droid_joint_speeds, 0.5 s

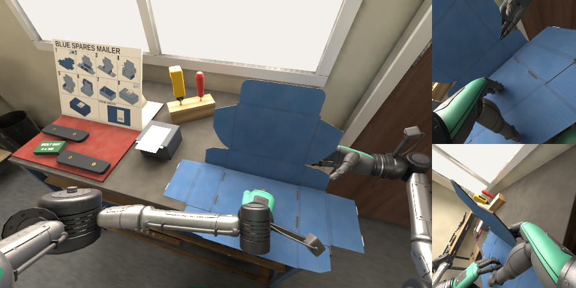R joints 27 17 15 66 87 -100 11, 482 -214 873, -44 89 -7, 86 41 -30, 96, tips 15 -12 123, 21 101 125, 4 107 126, -13 107 122, -28 104 102. L joints 47 21 -85 115 8 -87 75, 345 -70 778, -2 0 -100, -97 24 2, 96, tips 15 12 123, 21 -106 124, 5 -105 125, -12 -106 122, -28 -103 103. Torso joints 254. Base. Head 8 41. Camera 132 12 1306, 66 10 -74, 14 -99 -2

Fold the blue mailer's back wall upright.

[0.00, 0.20, -0.31, 0.06, 0.24, -0.12, -0.52, 0.00, 0.000, 0.000, 0.000, -0.001, -0.005, 0.001, 0.000, 0.000, 0.000, 0.000, 0.000, 0.000, 0.000, 0.000, 0.000, 0.00, 0.00, 0.00, 0.00, 0.00, 0.00, 0.00, 0.00, 0.000, 0.000, 0.000, 0.000, 0.000, 0.000, -0.001, 0.000, 0.002, 0.000, 0.000, 0.000, 0.000, 0.000, 0.000, 0.000, 0.000, 0.000, 0.000, 0.00, 0.00]
